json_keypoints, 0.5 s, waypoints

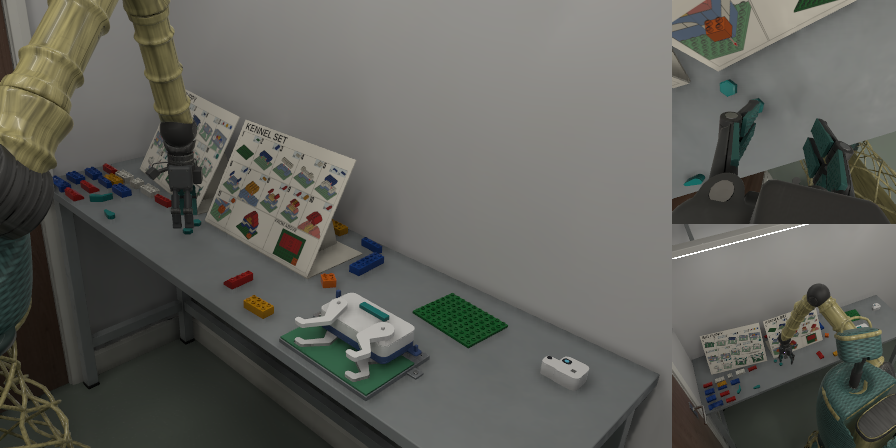R 633 6 71, 0 -1 -100, -76 -65 1, 70. Base. Camera -384 -1175 781, 74 52 -43, 59 -81 3
{"arm": {"points": [633.3, 7.1, 191.0, 667.6, 35.3, 70.7, 598.6, -23.3, 71.4]}, "base": [0.0, 0.0, 0.000]}

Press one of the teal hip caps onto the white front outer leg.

{"arm": {"points": [654.6, 17.8, 190.1, 688.8, 46.0, 69.8, 619.9, -12.6, 70.5]}, "base": [-0.1, 0.0, -0.001]}
